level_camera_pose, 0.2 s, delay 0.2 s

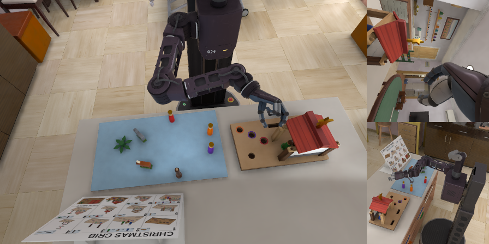R 245 584 304, 7 46 -88, 90 -40 -14, 31, tips 12 17 105, 20 61 106, 5 62 106, -8 34 55, -18 32 50. Base. Camera 1597, -6 87 48, 100 7 0
R561646326507546412590460486031t500500500i500500500m500500500r500500500l500500500 B500500500

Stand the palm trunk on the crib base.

R538654319501570428591470472015t501513497i499492499m500493498r500500498l500501498
